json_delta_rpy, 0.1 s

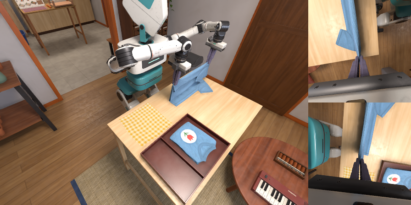R 363 -13 939, -8 0 -100, 100 2 -8, 5. L 362 374 940, -8 0 -100, -100 -1 8, 5. Base. Camera 806 -603 1504, -51 47 -72, 67 74 1

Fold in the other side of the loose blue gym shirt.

{"right": {"position": {"x": -5.7, "y": 0.0, "z": -0.6}, "rotation": {"roll": 0.2, "pitch": 0.2, "yaw": 0.0}, "grip": 0.05}, "left": {"position": {"x": -5.4, "y": 0.5, "z": -0.7}, "rotation": {"roll": -0.1, "pitch": 0.1, "yaw": 0.0}, "grip": 0.05}}
